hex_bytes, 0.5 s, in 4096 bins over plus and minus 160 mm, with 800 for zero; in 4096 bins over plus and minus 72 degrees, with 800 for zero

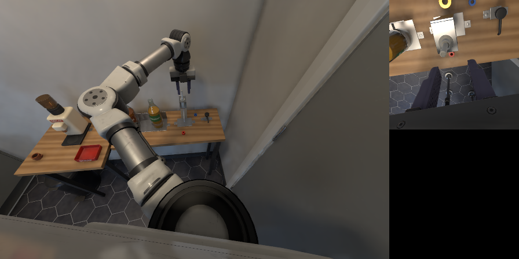R -55 405 563, 0 100 0, 99 0 16, 40. Base. Camera 677, 0 79 61, 100 0 0

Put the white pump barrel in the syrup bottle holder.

91E77F9CE7FD8007DBA36800800800
